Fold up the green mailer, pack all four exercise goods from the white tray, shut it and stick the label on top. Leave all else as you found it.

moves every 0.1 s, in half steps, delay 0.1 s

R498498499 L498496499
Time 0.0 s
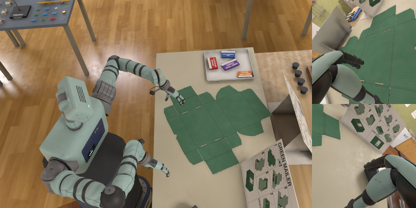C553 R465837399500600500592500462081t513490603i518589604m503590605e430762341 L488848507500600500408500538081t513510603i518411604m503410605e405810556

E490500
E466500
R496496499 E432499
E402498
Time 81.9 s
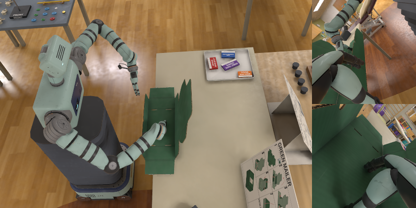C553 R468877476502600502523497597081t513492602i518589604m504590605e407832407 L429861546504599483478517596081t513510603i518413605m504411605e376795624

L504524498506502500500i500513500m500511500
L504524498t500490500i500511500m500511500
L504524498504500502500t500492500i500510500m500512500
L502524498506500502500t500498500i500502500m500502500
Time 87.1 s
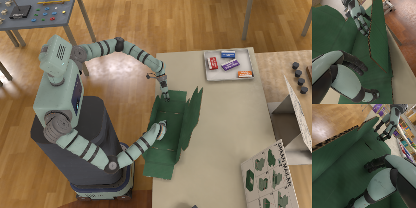C553 R468877477502600503524496597081t515487602i518589604m503590605e407832407 L473872538504599491467510594043t513488604i518433605m504433605e407813599

L480416498508510504500
Rt498496498m503492503 L483406476510516504500
R494524494t498496498 L485402466510518504500
Rt500496498 L485402464510518504500
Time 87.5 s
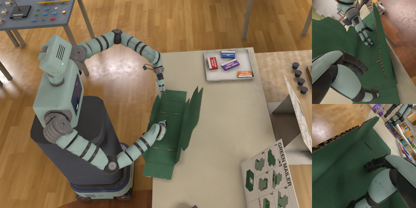C553 R468877477502600504524496597081t514485600i518589604m503590605e407833407 L469854537502600497476504597043t513488604i518433605m504433605e407802605

R494524496t497498499 L489434474506514504500
Rt498499499 L498474490
R494524498t502500500m503490504
R494526498t502501501
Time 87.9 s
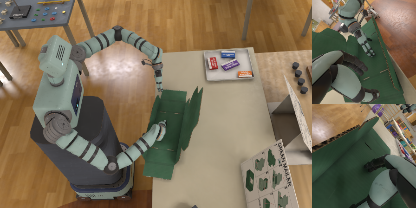C553 R468877476503600504524495597081t512482599i518589604m503591605e406833407 L467843534500600500483500599043t513488604i518433605m504433605e410795603

Rt501502501 L500498498
Rt502502501m503489503
Rt501503501
Rt502503501
Rt501504502
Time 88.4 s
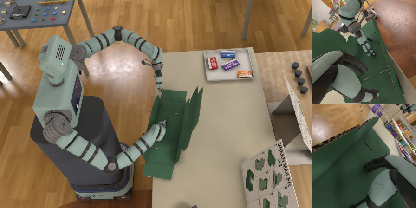C553 R468877476503600505524495597081t514483600i518589604m504591605e406833407 L467843533500600500483500599043t513488604i518433605m504433605e410795603

Rt502504502m502488503
Rt501506502
Rt502507503m502487504
Rt503508503
Rt502509503
Rt504510503m503486503
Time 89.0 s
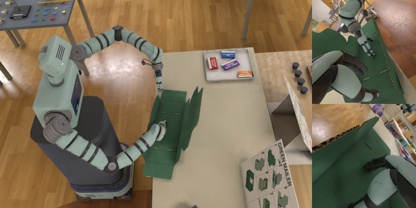C553 R468877476503600504524495597081t515485601i518589604m503591605e406833407 L467843533500600500483500599043t513488604i518433605m504433605e410795603

Rt504511503
R494526500t503512503
R494526498t501512503m502485503
R494526498t501513503
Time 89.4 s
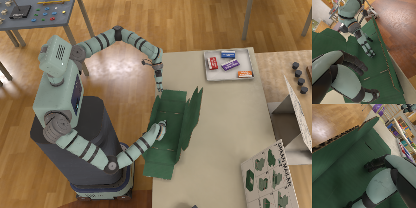C553 R468877476502600503524496597081t516487602i518589604m503591605e407832407 L467843533500600500483500599043t513488604i518433605m504433605e410795603

R494524498t501514503m502485503
Rt500514503m503484502
Rt500514503
Rt500514503
Rt500515503
R494522496m503484503
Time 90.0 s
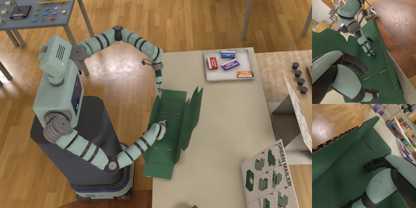C553 R468877476502600503524497597081t516490603i518589604m503591605e407832407 L467843534500600500483500599043t513488604i518433605m504433605e410795603

Rt499515503
Rm503483503
Rm503483502
Rm503482502
Rt499512502
Rt498511502
Rt498509501m503482502
Rt498508501m503481502
Rt498507500
Rt497505500
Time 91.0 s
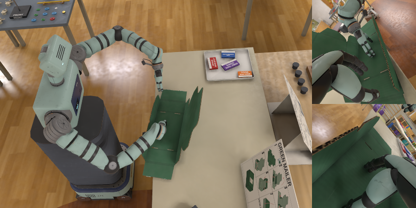C553 R468877477502600502524497597081t515492604i518589604m503591605e407832407 L467843534500600500483500599043t513488604i518433605m504433605e410795603

Rt497503499
R496520496t497502499 L516506500498492500500
R496512496m503481502 L540516497496478496500
R494508496t497503500 L558524497494468494500
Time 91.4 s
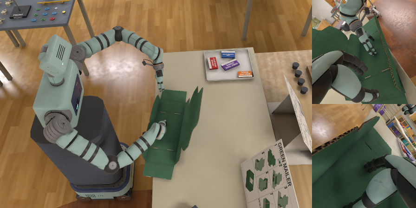C553 R468877477502600502524498597081t514492602i518589604m503590605e407832407 L470844534501600499478501598043t513488604i518433605m504433605e411795603

R494508494t498501500 L562526497494464494500
Rt500497501m501487502 L560526495494464494500
Rt501496501m501489502 L560524495494464494500e517514476
Rm501491502 L560526497494462494500e517512474
